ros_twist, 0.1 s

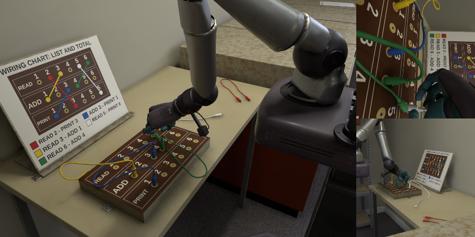R 480 86 69, 47 -36 -81, 61 79 0, 7, tips 18 31 107, 18 63 108, 6 43 74, -10 40 66, -22 39 60. Base. Camera 4 734 612, 44 -73 -52, -85 -52 0

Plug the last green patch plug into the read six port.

twist: {linear: {x: 0.006, y: -0.005, z: -0.063}, angular: {x: 0.00, y: 0.00, z: 0.00}}
gripper: {position: 0.007}
thumb: {thumb_x: 0.000, thumb_y: 0.000, thumb_z: 0.000}
index: {index_x: 0.000, index_y: 0.000, index_z: 0.000}
middle: {middle_x: 0.000, middle_y: 0.000, middle_z: 0.000}
ring: {ring_x: 0.000, ring_y: 0.000, ring_z: 0.000}
little: {little_x: 0.000, little_y: 0.000, little_z: 0.000}
cmd_vel: {linear: {x: 0.000, y: 0.000}, angular: {z: 0.00}}
